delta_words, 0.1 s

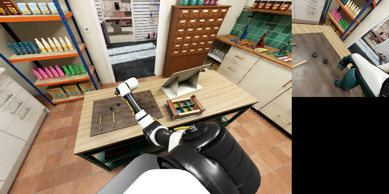R -162 577 546, 0 100 0, -64 1 77, 35, tips 15 22 124, 24 72 125, 6 72 125, -10 40 66, -21 39 60. Base. Head -40 46. Camera 693, 0 72 69, 100 -1 0

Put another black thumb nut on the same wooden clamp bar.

R right 0 tipaway 0 close 1t500500500i500500500m500500500r500500499l501499500 B505516515
